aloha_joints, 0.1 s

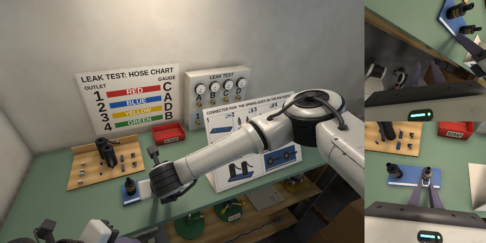R joints 91 16 -116 103 -130 66 -81, 514 -32 33, 51 3 -86, 8 -100 1, 24. L joints 2 19 -24 134 34 -96 86, 348 67 35, 25 -45 -85, 62 -60 50, 35. Torso joints 386. Base. Camera 156 -20 553, 80 -19 -56, -23 -97 0
[0.032, 0.331, -0.415, 2.342, 0.595, -1.682, 1.499, 0.27, 1.585, 0.280, -2.030, 1.799, -2.263, 1.143, -1.422, 0.19, 0.386, 0.000, 0.000, 0.000]

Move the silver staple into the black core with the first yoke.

[0.032, 0.331, -0.415, 2.342, 0.596, -1.682, 1.499, 0.27, 1.584, 0.276, -2.028, 1.782, -2.257, 1.135, -1.434, 0.14, 0.386, 0.000, 0.000, 0.000]
